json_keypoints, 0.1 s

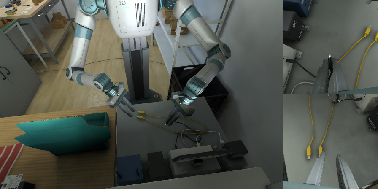R 527 -86 94, 29 49 -82, 87 -49 1, 28. L 628 117 100, 13 -42 -90, -95 -30 0, 11. Base. Camera 1012 -55 788, -67 5 -74, 13 99 -5
{"right": {"points": [492.2, -145.2, 192.3, 505.8, -74.2, 93.6, 547.8, -97.9, 94.1]}, "left": {"points": [612.5, 167.3, 207.9, 613.6, 112.4, 100.1, 642.8, 121.7, 100.0]}, "base": [0.0, 0.0, 0.000]}

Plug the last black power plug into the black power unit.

{"right": {"points": [490.1, -144.9, 188.7, 499.2, -74.9, 88.7, 542.5, -96.3, 89.3]}, "left": {"points": [615.3, 141.8, 205.5, 634.5, 91.2, 97.9, 651.7, 101.6, 97.9]}, "base": [0.2, 0.0, 0.000]}
